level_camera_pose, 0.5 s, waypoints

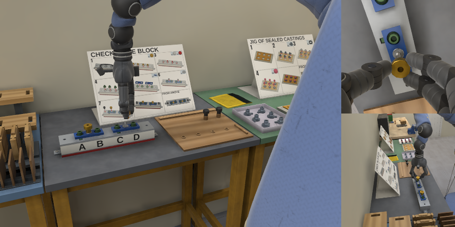R -150 403 967, 0 100 1, -5 -1 100, 16, tips 0 -20 176, 15 20 178, -15 18 178. Camera 520, 0 39 92, 100 0 0
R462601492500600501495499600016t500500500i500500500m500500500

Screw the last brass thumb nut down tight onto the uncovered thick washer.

R461602491500600500478500598002t500505498i500495498m500495498
